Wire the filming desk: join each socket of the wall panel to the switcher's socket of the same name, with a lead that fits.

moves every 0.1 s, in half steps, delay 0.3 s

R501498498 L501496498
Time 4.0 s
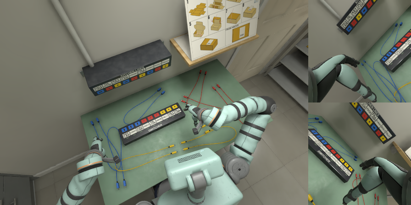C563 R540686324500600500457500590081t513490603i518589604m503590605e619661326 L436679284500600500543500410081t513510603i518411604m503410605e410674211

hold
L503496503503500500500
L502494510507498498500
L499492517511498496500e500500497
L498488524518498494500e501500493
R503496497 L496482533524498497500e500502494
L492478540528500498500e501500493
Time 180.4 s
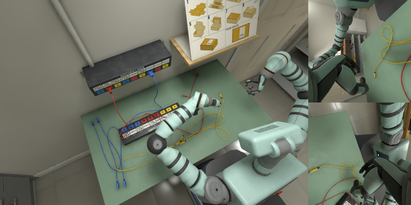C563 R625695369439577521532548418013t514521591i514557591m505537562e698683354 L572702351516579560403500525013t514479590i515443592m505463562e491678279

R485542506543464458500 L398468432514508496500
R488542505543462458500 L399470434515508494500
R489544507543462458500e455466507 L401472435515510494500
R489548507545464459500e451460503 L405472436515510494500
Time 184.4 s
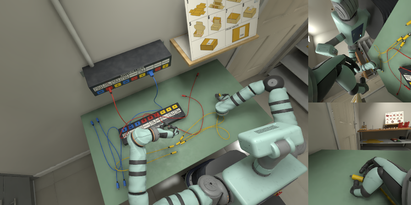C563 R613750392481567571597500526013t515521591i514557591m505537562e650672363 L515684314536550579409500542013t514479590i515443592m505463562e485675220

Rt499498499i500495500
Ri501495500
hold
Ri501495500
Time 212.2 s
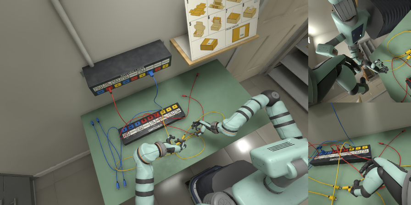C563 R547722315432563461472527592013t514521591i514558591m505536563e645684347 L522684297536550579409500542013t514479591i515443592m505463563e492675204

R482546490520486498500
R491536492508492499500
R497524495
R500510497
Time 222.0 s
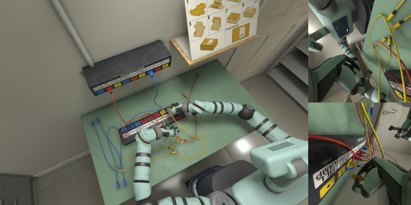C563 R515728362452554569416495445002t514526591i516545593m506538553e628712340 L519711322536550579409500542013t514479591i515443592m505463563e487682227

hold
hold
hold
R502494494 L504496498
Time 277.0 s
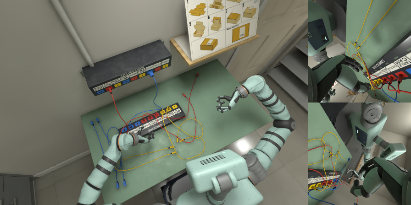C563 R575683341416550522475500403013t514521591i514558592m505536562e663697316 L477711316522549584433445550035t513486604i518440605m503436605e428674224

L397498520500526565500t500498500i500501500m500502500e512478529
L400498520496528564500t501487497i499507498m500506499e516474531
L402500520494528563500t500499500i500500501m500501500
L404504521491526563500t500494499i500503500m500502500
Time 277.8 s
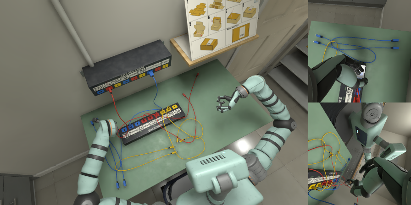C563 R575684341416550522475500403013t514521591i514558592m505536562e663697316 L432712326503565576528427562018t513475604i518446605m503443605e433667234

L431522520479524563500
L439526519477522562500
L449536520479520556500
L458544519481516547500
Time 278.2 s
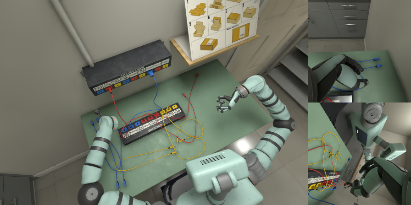C563 R575683341416550522475500403013t514521591i514558592m505536562e663697316 L414717330484573566568460561023t513478604i517443605m503443605e436666242

L469550516487510534500
L481552513492506522500
L491540508
L497526503
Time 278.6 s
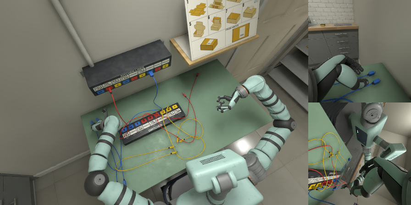C563 R575684341416550522475500403013t514521591i514558592m505536562e663697316 L404726334466574558584495555023t513478604i517443605m503443605e439670251

L500512497
hold
L500498497
hold
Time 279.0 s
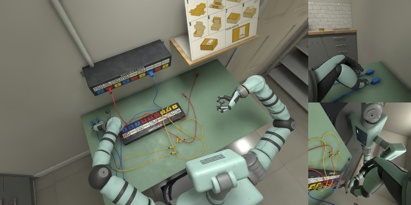C563 R575683341416550522475500403013t514521591i514558592m505536562e663697316 L402733336463573558584500554023t513478604i517443605m503443605e439673255

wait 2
L497502503
L491510511
L484522523
L479528532
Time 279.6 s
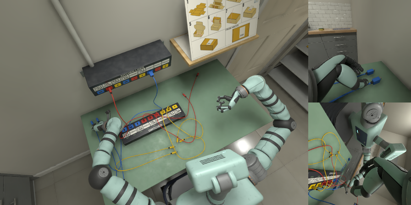C563 R575683341416550522475500403013t514521591i514558592m505536562e663697316 L402733336463573558584500554023t513478604i517443605m503443605e439674255

L479532532
L482532527
L487528515500502503500
L492522506
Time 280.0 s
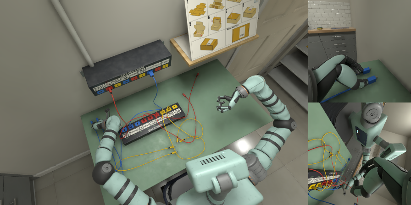C563 R575684341416550522475500403013t514521591i514558592m505536562e663697316 L398739342464573557584500554023t513478604i517443605m503443605e442681262

L496514505500500500500
L499506502
hold
hold
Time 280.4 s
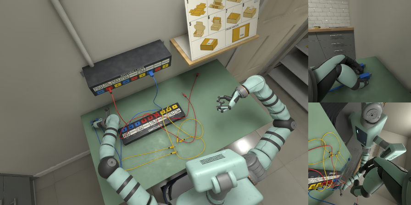C563 R575683341416550522475500403013t514521591i514558592m505536562e663697316 L395746346463573557585501553023t513478604i517443605m503443605e443687266

Lm500500501
hold
Lt500497500i500503500m500503501
Lt500496500i500505500m500504500
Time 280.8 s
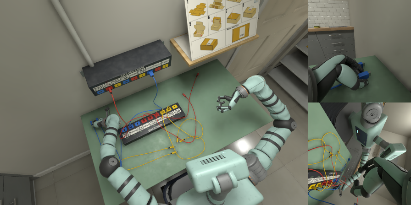C563 R575683341416550522475500403013t514521591i514558592m505536562e663697316 L395746346463573557584501554023t513478604i517443605m504443605e443687266

Lm500505500
Lt500497500i500505500m499505500
Lt500497500i500505500m499505500
Lt500497500i500505500m499505500
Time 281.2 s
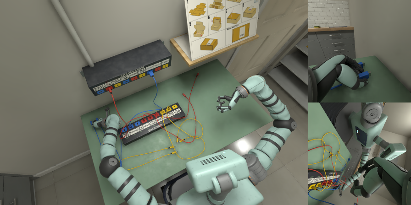C563 R575684341416550522475500403013t514521591i514558592m505536562e663697316 L395746346463573557584501554018t513476604i517446605m504445605e443687266

Lt500497500i500505500m500505500
L501502498t500501500i500501500m500505500
Lt500498500i500503499m500501500
Lt502480492i499514494m500505497
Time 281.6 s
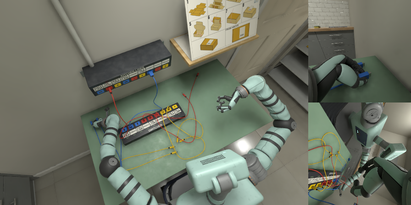C563 R575683341416550522475500403013t514521591i514558592m505536562e663697316 L395746346463573557584501554010t513473604i518451606m503450605e443687266

Lt505464481i499523487m500510494
Lt507458472i498528482m501514492
Lt506460474
Li498529483
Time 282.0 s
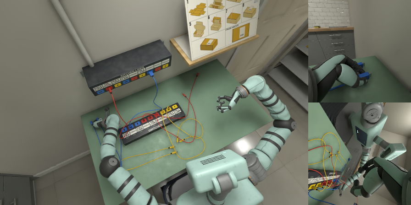C563 R575684341416550522475500403013t514521591i514558592m505536562e663697316 L395746346463573557584501554007t513472604i517453605m504452605e443687266

Lm498514493
Li497528483
hold
hold
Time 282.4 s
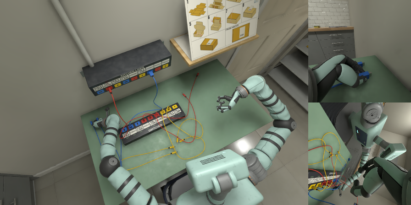C563 R575684341416550522475500403013t514521591i514558592m505536562e663697316 L395746346463573557584501554005t513471604i518453605m508452604e443687266

L500492497
L500480497
L501460496501500498500t506466480i497525486m497513493
L504440493505498497500t505471485i498521489m497512494
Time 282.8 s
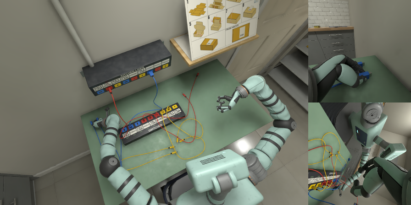C563 R575684341416550522475500403013t514521591i514558592m505536562e663697316 L395746346463573557584500554005t513470604i518453605m507452605e443687266

L511424491514494486500
L519416490523490475500m502510495
L530416483532482465500t505469483i499523488m502510495
L538418477537476456500t506465479i499525485m502511494
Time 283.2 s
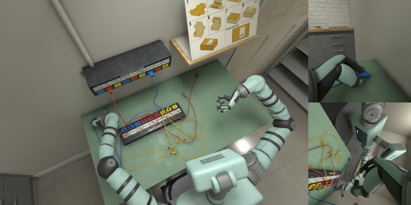C563 R575683341416550522475500403013t514521591i514558592m505536562e663697316 L396737346465572559584496555006t513471604i518453605m502452605e442680262

L547424475540474450500t507462476i499528483m501513493
L554434473541470448500t507461474i498529482m501514492
L560444469537466447500e488480458
L565450469534466447500
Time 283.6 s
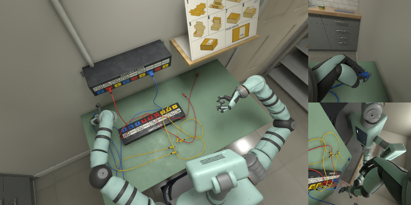C563 R575683341416550522475500403013t514521591i514558592m505536562e663697316 L404718343474564573568459560006t513471604i517453605m503452605e438671251

L568458468532464446500
L570466467529462446500
L571474468525460445500
R498498496 L573480470522460446500
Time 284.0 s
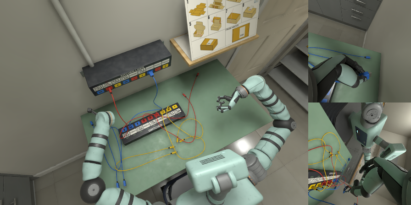C563 R575684341416550522475500403013t514521591i514558592m505536562e663697316 L418706337477550583529422555005t513470604i518453605m504452605e434668240

R488502493 L570486470520462449500
R475506487 L567492473518464450500
R450514479 L563498477516464450500
R428522471 L561504478514466452500
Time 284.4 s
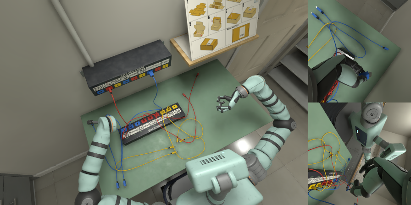C563 R574684341416550522475500403013t514521591i514558592m505536562e662698316 L434701331470544584480410540005t513470603i518453605m505452605e432669232

R412526465 L558508481513466453500
R403528460 L555510484511468452500t506459473i497531482m500516492e495510488
R398530459 L553514484509470452500
R398530459 L548518486509470452500
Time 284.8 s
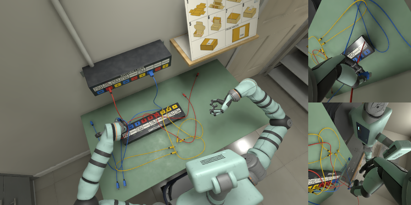C563 R561688336416550522475500403013t514521591i514558592m505536562e657700322 L447701326463546581441421517005t513470603i518453605m505452605e430672227

R397530458 L546522489509470452500t507458472i497532480m502517491
R397530458 L542524493507470454500
R397532458e407520539 L539528497505472454500
R398532459e402520533 L534530500505474454500
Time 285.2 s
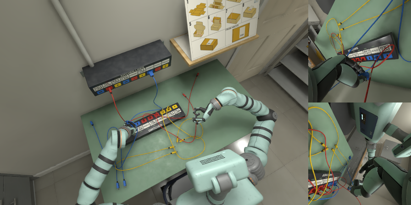C563 R539696328416550522475500403013t514521591i514558592m505536562e641703333 L458704323461553575416446494005t513471604i518453606m502453605e428675224

R398530459 L529534503506476455500
R401530459 L525536508505476457500
R409528463 L513538519504480461500
R422524468 L503538531503484471500t506462478i497529484m502515492
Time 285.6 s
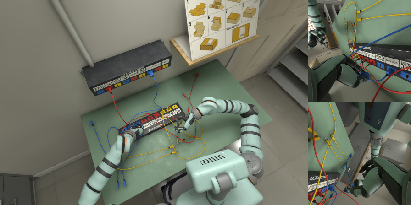C563 R516703319416550522475500403013t514521591i514558592m505536562e620706340 L467712323465563570406478473005t513471604i518453606m502453605e427679222

R444516476 L493538539503490481500t505465482i498526486m502514493
R468508486 L488534542501496490500t506462478i497529484m502515492e502522538
R486502491 L489524532t505465481i497526486m499514493
L495512519t506461477i497529483m499516491
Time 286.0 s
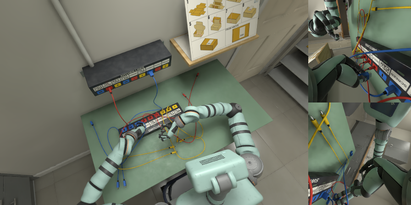C563 R496710311416550521475500403013t514521591i514558592m505536562e603708341 L468721328473569567409503459005t513471604i518454606m504453606e426685227

L500504506i497529484m503515492
Lt504465482i497526487m504513494
L501498498
hold
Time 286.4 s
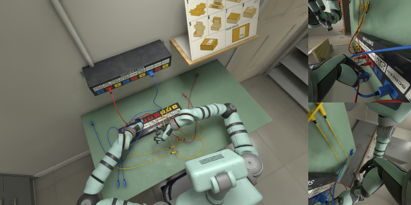C563 R493711310416550522475500403013t514521591i514558592m505536562e601708341 L466726335474570567409506458005t513471604i518454606m501453606e426687231

hold
hold
L504494498
hold
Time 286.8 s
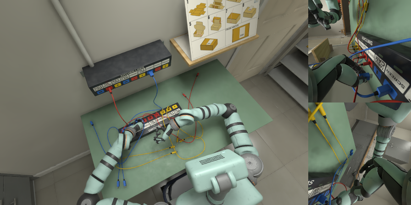C563 R493710310416550522475500403013t514521591i514558592m505536562e601708341 L466727335474570567409506458005t510472604i518456606m508452607e426687231

hold
hold
hold
hold
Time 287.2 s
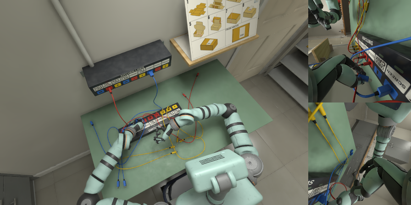C563 R493710310416550522475500403013t514521591i514558592m505536562e601708341 L466726335474570567409506458002t503470603i518460605m509451607e426687231

hold
hold
Lt514473489i498515492m495515493
Lt514477492i498512494m495514494
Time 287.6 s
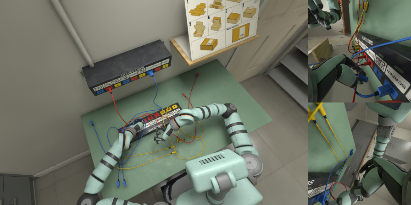C563 R493710310416550522475500403013t514521591i514558592m505536562e601708341 L466726335474570567409506458001t501469603i518460605m509450608e426687231

Lt513480494i499510495m495513494
Lt513480495i499509496
Lt511481495i499509496m498512495
Lt511481495m500510495
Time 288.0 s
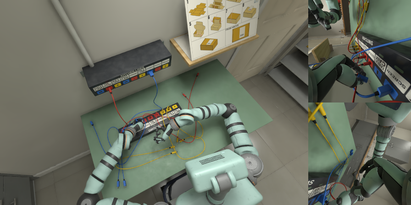C563 R493710310416550522475500403013t514521591i514558592m505536562e601708341 L466726335474570567409506458003t502471603i518460605m506450608e426687231

Li499510496
Lt508481495m501509496
Lt507482495i500510496
hold
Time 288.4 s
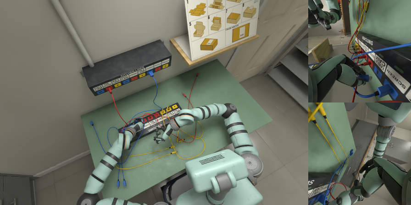C563 R493710310416550522475500403013t514521591i514558592m505536562e601708341 L466726335474570567409506458007t506473605i516457606m503452607e426687231

L503496500501498498500i497510496m500510496
L504500498504496495500
L505504497505492491500
L505506497507486482500
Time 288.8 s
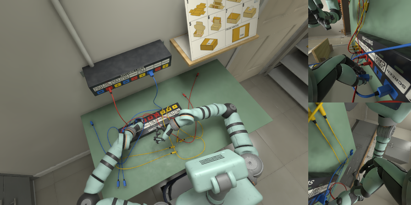C563 R493710310416550522475500403013t514521591i514558592m505536562e601708341 L466726335474570567409506458007t508473605i518456606m504452607e426687231

L507508498509482476500
L507512498510484479500e495552496
L507514498509486484500e495560496
L504514498503492490500e498548499
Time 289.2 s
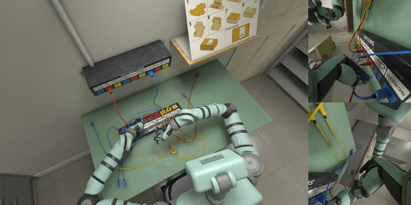C563 R493710310416550522475500403013t514521591i514558592m505536562e601708341 L466728335475569568414517451007t508473605i518456606m503453607e425692229

L503514497501498496500
L503510497
L504510498
Lt506481494i499512495
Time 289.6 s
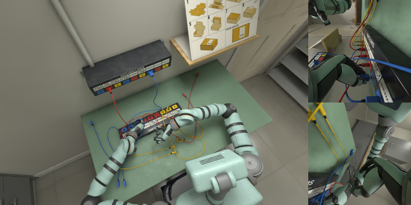C563 R493710310416550522475500403013t514521591i514558592m505536562e601708341 L467732335477569569421528445007t508473605i518456606m503453607e425701227

Lt507479494i499513495
Lt508478493i498513494m501511495
Lt508478493
Le500514503
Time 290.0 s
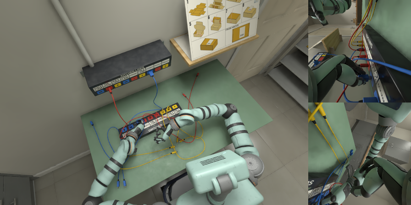C563 R493710310416550522475500403013t514521591i514558592m505536562e601708341 L467732334477568570421529446006t506473605i519457606m503452607e425702227

L500500500
L500494500
L500490500e502506504
L501486498t509480495i503512496m500510496e502508504
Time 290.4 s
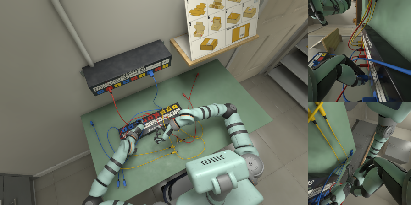C563 R493711310416550522475500403013t514521591i514558592m505536562e601708341 L467733334477568569421529446006t504472605i514456606m504452607e425704227

L503488497t509482495i503511496m500509496
hold
hold
hold
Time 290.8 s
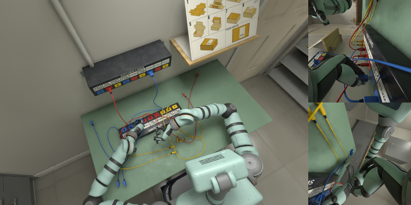C563 R493711310416550522475500403013t514521591i514558592m505536562e601708341 L467731334477569569421529445006t506473605i517456606m503452608e425704227

L504498501491502505500e503494518
L503498503481504510500
L504498501486504507500e505492522
Lt508479494i497509496m501509496
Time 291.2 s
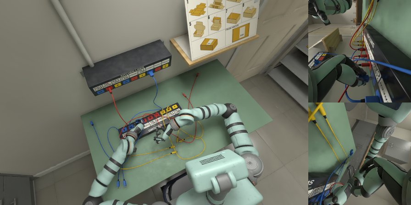C563 R493710310416550522475500403013t514521591i514558592m505536562e601708341 L467731334477569568421528445006t506474605i519459605m503453607e425704228

R501498498 L503498497499500502500t508480495i497508497
L500498497
L501502498
L501504498
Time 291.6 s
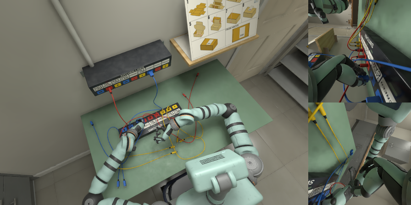C563 R493710310416550522475500403013t514521591i514558592m505536562e601708341 L467732335476574563419520445006t506475605i518459605m504454607e425702230

L501506498
L501508498t508479495i500510496
L501508498t508478494i500511496
L500508500t509477493i500512495m500510495
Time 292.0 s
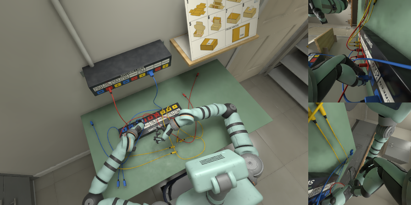C563 R493710310416550522475500403013t514521591i514558592m505536562e601708341 L467732335475574563419520445006t505474605i516458605m504454607e425703230

Lt509476493
hold
hold
L499510502t511465486i496518491m500515493
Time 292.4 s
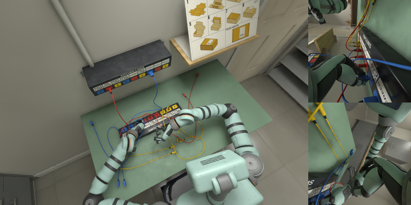C563 R493710310416550522475500403013t514521591i514558592m505536562e601708341 L467733334475573563419520445005t505473605i518459605m504453607e425703230

L499514502t514453473i494526484m500520489
L497516503t516450468i494529480m501522487
L496518505t517452468i495527480m504525485
L495518503
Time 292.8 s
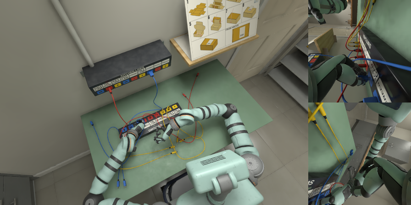C563 R493710310416550522475500403013t514521591i514558592m505536562e601708341 L468733334475573563419520445001t503471605i518463604m502452608e425704230

L490516502t520461472
Lt521464475i495525481
hold
L490502499
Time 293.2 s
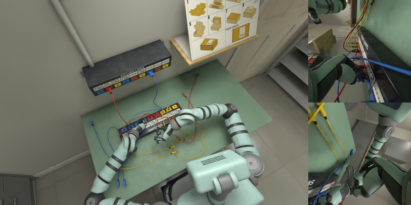C563 R494710310416550522475500403013t514521591i514558592m505536562e601708341 L469736335476573563418520446000t497459600i518464603m504445610e425705231

L488496498
L488494498
Li496523483
Lt520472483i500504497
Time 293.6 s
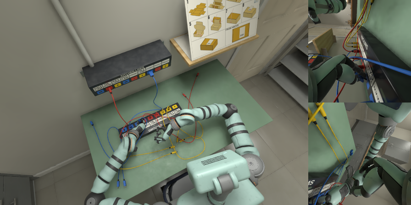C563 R494711310416550522475500403013t514521591i514558592m505536562e601708341 L469736335476574563419520445000t497458599i518464603m504445611e425705231

Lt519471479i500505496m501536481
Li499507494
hold
R507496501 L505498497
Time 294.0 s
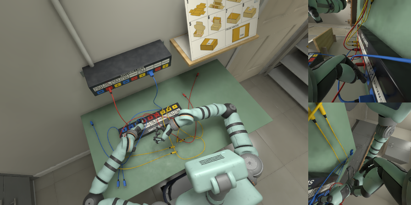C563 R493710310416550522475500403013t514521591i514558592m505536562e601708341 L467735335475574563419520445000t499455599i515479594m504442611e425704230

R517492504 L508496491
R535486511 L511494481500498500500
R559478520 L518490466t516472481i499506495
R579472527 L523484454500502503500
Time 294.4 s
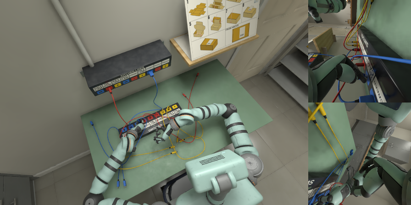C563 R494710310416550522475500403013t514521591i514558592m505536562e602708341 L467735334475574563419520445000t499455599i515479594m504442611e425704230

R595468533 L526478444500504506500t514471479i499507494m502537480
R603464536 L524470447500506513500t512471479
R604462538 L516462456498510524500
R603464539 L504456470496514536500
